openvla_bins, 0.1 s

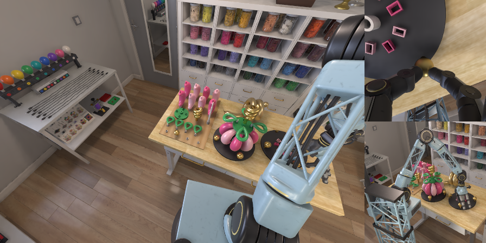R 675 225 784, -1 68 73, 60 59 -54, 9, tips 0 -16 175, 30 119 162, 0 16 178, -30 122 159. Base. Camera 849, 0 -61 -79

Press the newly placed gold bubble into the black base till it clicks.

128 129 129 128 128 128 0 128 128 128 128 128 128 128 128 128 128 127 129 128 128 128
